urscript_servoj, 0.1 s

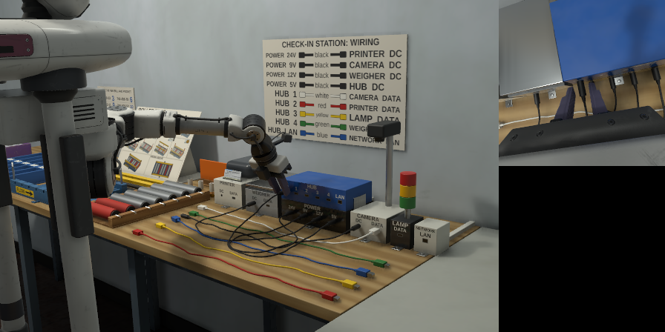R joints -51 98 95 98 -74 -65 -53, 874 19 100, 50 1 -87, -1 -100 -1, 26. Torso joints 595. Base. Camera -360 -1030 523, 71 67 -21, 68 -73 -4
servoj([-0.8902, 1.7142, 1.6495, 1.7187, -1.2832, -1.1369, -0.9186])
rq_move(194)
set_torso([0.595])
set_base([0.000, 0.000, 0.0000])

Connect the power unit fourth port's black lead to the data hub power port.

servoj([-0.8933, 1.7169, 1.6470, 1.7236, -1.2850, -1.1396, -0.9201])
rq_move(188)
set_base([0.000, 0.000, 0.0001])
